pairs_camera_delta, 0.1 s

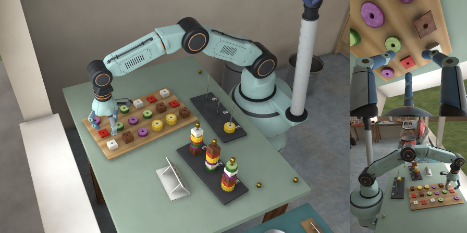R -256 38 1405, 0 73 69, -47 61 -64, 65, tips 0 -41 146, 35 20 146, -35 20 146. Base. Camera 1054, 2 -73 -69

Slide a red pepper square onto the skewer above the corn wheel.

position x=-23 y=+8 z=+7 rotation rx=+0.0 ry=-1.1 rz=-0.3 grip=+1 thumb thumb_x=+0 thumb_y=+0 thumb_z=+0 index index_x=+1 index_y=+1 index_z=+0 middle middle_x=-1 middle_y=+1 middle_z=+0 | base forward=+0 left=+0 turn_left=+0.0
